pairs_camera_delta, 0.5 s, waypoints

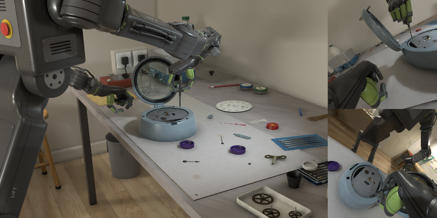R 54 -59 1472, -7 94 35, -96 4 -29, 0, tips 19 36 106, 19 54 108, 7 45 62, -10 43 55, -22 42 50. L -150 9 1599, 41 87 29, -78 50 -39, 3, tips 17 -34 107, 18 -60 107, 6 -43 74, -10 -40 66, -21 -39 59. Base. Camera 554, -4 -94 -33

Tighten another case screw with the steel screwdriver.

R: position x=+1 y=+4 z=+0 rotation rx=+0.4 ry=+3.8 rz=+1.2 thumb thumb_x=+1 thumb_y=+5 thumb_z=-3 index index_x=+1 index_y=-5 index_z=-3 middle middle_x=+0 middle_y=+0 middle_z=+0 ring ring_x=+0 ring_y=+0 ring_z=+0 little little_x=+0 little_y=+0 little_z=+1 | L: position x=+0 y=+0 z=+0 grip=+1 thumb thumb_x=+0 thumb_y=+0 thumb_z=+0 index index_x=+0 index_y=+0 index_z=+0 middle middle_x=+0 middle_y=+0 middle_z=-1 ring ring_x=+0 ring_y=+0 ring_z=+0 little little_x=+0 little_y=+0 little_z=+0 | base forward=+0 left=+0 turn_left=+0.0
